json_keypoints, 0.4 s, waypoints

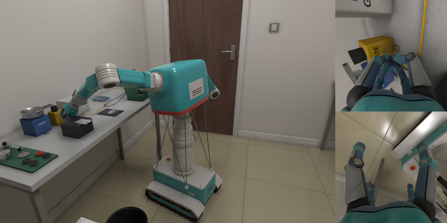R 177 -273 489, 0 0 -100, 0 100 0, 126, tips 0 -73 123, 72 0 123, 0 72 123, -72 0 123. L 443 593 814, 72 14 -68, -34 -78 -52, 1, tips 0 10 120, 3 0 121, 0 -5 122, -13 0 122. Base. Camera -729 1184 1277, 55 -75 -36, -82 -57 -4
{"right": {"points": [177.4, -273.1, 609.0, 177.2, -346.2, 489.1, 177.2, -200.1, 489.0], "thumb": [0.0, -72.6, 123.2], "index": [72.4, 0.0, 123.3], "middle": [0.0, 72.4, 123.3], "ring": [-72.4, 0.0, 123.3]}, "left": {"points": [356.9, 575.7, 896.2, 439.4, 584.4, 808.8, 446.7, 601.2, 820.1], "thumb": [0.0, 9.7, 120.2], "index": [3.0, 0.0, 121.3], "middle": [0.0, -5.2, 122.3], "ring": [-12.5, 0.0, 121.9]}, "base": [0.0, 0.0, 0.000]}

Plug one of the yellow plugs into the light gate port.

{"right": {"points": [177.1, -273.1, 608.1, 177.0, -346.2, 488.1, 177.0, -200.1, 488.1], "index": [72.3, 0.0, 123.3], "ring": [-72.3, 0.0, 123.3]}, "left": {"points": [362.4, 571.3, 895.3, 443.7, 582.8, 807.3, 450.3, 598.6, 817.7], "thumb": [0.0, -11.4, 103.7], "index": [-30.0, 0.0, 86.8], "middle": [0.0, 29.1, 86.7], "ring": [22.5, 0.0, 91.3]}}
